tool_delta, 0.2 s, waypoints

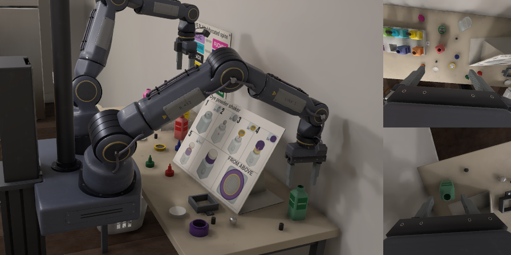R 367 617 1211, 0 100 0, -97 0 -24, 68. L -3 429 1761, 0 100 0, 39 0 -92, 110. Base. Camera 1582, 2 36 93, 100 -6 0

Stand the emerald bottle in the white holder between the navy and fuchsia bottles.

R500500527500500499500 L500500500 B500500500
